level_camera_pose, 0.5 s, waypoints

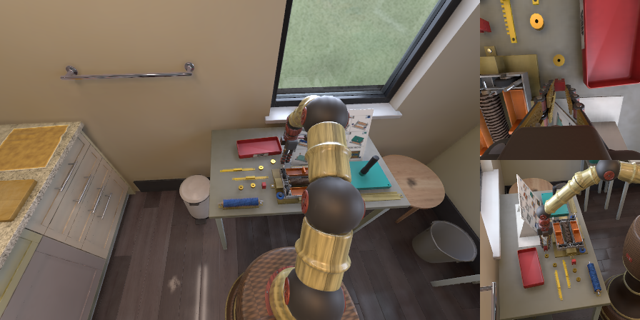R 255 907 698, 0 100 0, -6 0 100, 22. Base. Camera 951, 0 80 60, 100 0 0
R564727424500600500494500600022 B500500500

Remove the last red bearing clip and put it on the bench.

R564727424500600500494500600033
